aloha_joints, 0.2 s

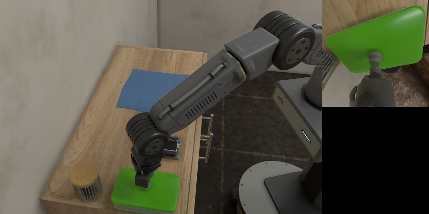R joints -18 62 -2 57 0 58 -48, 672 187 64, 5 -1 -100, -91 41 -5, 40. Torso joints 490. Base. Camera 699 586 720, -12 -71 -69, -99 17 0
[-0.319, 1.084, -0.028, 0.999, -0.002, 1.018, -0.839, 1.00, 0.490, 0.000, 0.000, 0.000]

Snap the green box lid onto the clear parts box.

[-0.373, 0.964, -0.079, 1.170, -0.048, 0.861, -0.781, 1.00, 0.490, 0.000, 0.000, 0.000]
